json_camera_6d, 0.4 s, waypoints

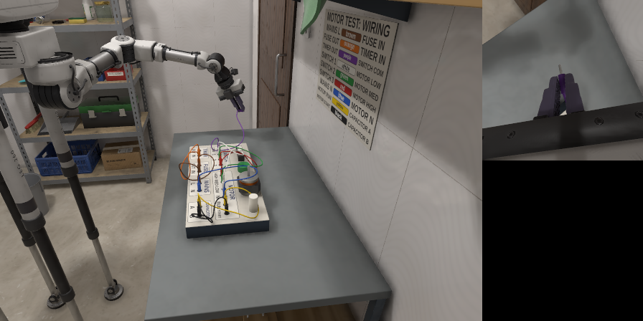R -2 -229 1351, 45 70 55, 87 -21 -44, 10. Base. Camera 636, -1 -87 -50
{"arm": {"position": [-0.002, -0.229, 1.351], "rotation": [0.194, -0.678, 0.709, 0.873, -0.210, -0.440], "gripper": 0.010}, "base": [0.000, 0.000, 0.000]}

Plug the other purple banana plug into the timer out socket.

{"arm": {"position": [-0.056, -0.252, 1.283], "rotation": [0.014, -0.241, 0.970, 0.889, -0.442, -0.123], "gripper": 0.000}, "base": [0.000, 0.000, 0.000]}
